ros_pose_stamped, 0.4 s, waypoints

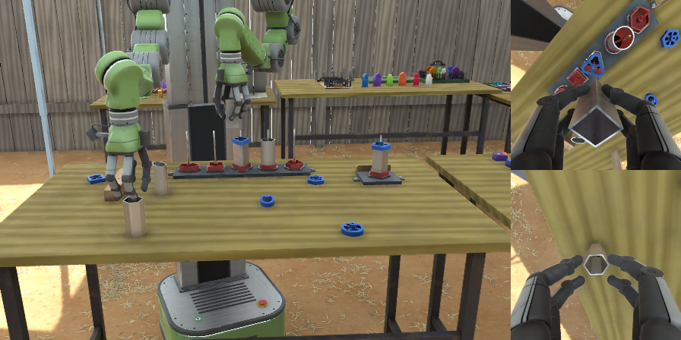R 604 -366 107, 0 0 -100, -84 54 0, 35, tips 18 -26 146, 18 25 146, -18 25 146, -18 -26 146. L 309 -27 191, 0 0 -100, 90 44 0, 14, tips 19 15 146, 18 -16 146, -18 -15 146, -18 15 146. Base. Camera 1653 -477 478, -89 34 -31, 37 93 -2
right_pose: {position: {x: 0.6043, y: -0.3660, z: 0.1075}, orientation: {x: -0.478, y: 0.878, z: 0.001, w: 0.001}}
right_gripper: {position: 0.0347}
right_thumb: {thumb_x: 0.0180, thumb_y: -0.0259, thumb_z: 0.1460}
right_index: {index_x: 0.0184, index_y: 0.0248, index_z: 0.1458}
right_middle: {middle_x: -0.0184, middle_y: 0.0254, middle_z: 0.1456}
right_ring: {ring_x: -0.0184, ring_y: -0.0258, ring_z: 0.1458}
left_pose: {position: {x: 0.3094, y: -0.0272, z: 0.1906}, orientation: {x: 0.527, y: 0.850, z: -0.002, w: 0.001}}
left_gripper: {position: 0.0141}
left_thumb: {thumb_x: 0.0187, thumb_y: 0.0146, thumb_z: 0.1456}
left_index: {index_x: 0.0184, index_y: -0.0155, index_z: 0.1456}
left_middle: {middle_x: -0.0184, middle_y: -0.0152, middle_z: 0.1456}
left_ring: {ring_x: -0.0184, ring_y: 0.0148, ring_z: 0.1456}
base: {forward: 0.0000, left: 0.0000, turn_left: 0.000}

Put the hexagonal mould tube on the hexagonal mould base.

right_pose: {position: {x: 0.6042, y: -0.3662, z: 0.1083}, orientation: {x: -0.478, y: 0.878, z: 0.000, w: -0.002}}
right_gripper: {position: 0.0387}
right_thumb: {thumb_x: 0.0180, thumb_y: -0.0276, thumb_z: 0.1465}
right_index: {index_x: 0.0184, index_y: 0.0268, index_z: 0.1461}
right_middle: {middle_x: -0.0184, middle_y: 0.0271, middle_z: 0.1462}
right_ring: {ring_x: -0.0184, ring_y: -0.0274, ring_z: 0.1464}
left_pose: {position: {x: 0.3044, y: -0.0317, z: 0.1911}, orientation: {x: 0.527, y: 0.850, z: -0.002, w: 0.001}}
left_gripper: {position: 0.0000}
left_thumb: {thumb_x: 0.0172, thumb_y: -0.0046, thumb_z: 0.1365}
left_index: {index_x: 0.0204, index_y: 0.0144, index_z: 0.1296}
left_middle: {middle_x: -0.0164, middle_y: 0.0139, middle_z: 0.1306}
left_ring: {ring_x: -0.0164, ring_y: -0.0142, ring_z: 0.1296}
base: {forward: 0.0001, left: -0.0001, turn_left: 0.000}
